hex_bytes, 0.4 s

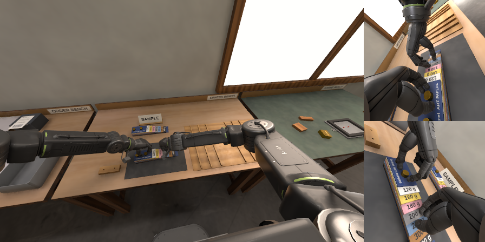R -93 599 366, -2 100 1, -68 -2 73, 14, tips 13 26 105, 18 53 105, 4 53 105, -11 54 102, -23 55 92. L -196 583 343, -1 100 1, -76 0 -65, 24, tips 12 -21 104, 20 -58 105, 5 -58 105, -8 -34 55, -18 -32 50. Base. Camera 627, 0 70 71, 100 0 0

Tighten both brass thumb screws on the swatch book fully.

8048007FF800800800C3F8008008008008008007F68057F38008008008008008007FB8047F4805808447B15800800800800800800800800800800800800800800800800800800
